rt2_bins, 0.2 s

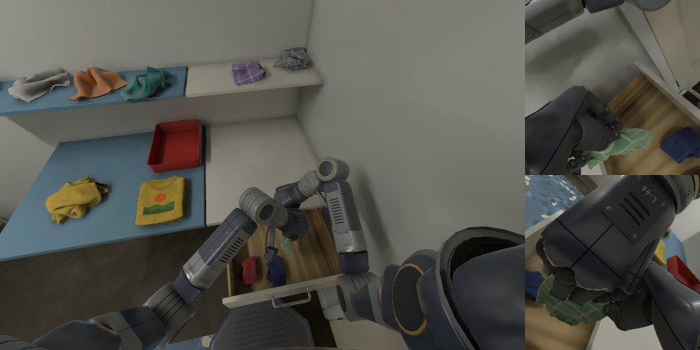R 408 -150 872, 9 0 -100, 0 100 0, 0, tips 15 40 123, 22 50 125, 3 47 125, -13 47 122, -28 49 109. L 321 -150 873, 8 4 -100, 12 99 5, 0, tips 12 -40 125, 21 -50 126, 2 -51 127, -12 -47 122, -28 -49 109. Base. Head -10 52. Camera 106 -23 1491, 61 -10 -79, -17 -98 -1

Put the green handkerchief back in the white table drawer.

0 128 128 121 128 128 128 255 128 128 128 128 128 128 128 128 128 128 128 128 128 128 128 128 128 121 128 128 128 255 128 128 128 128 128 128 128 128 128 128 128 128 128 128 128 128 128 128 128 128
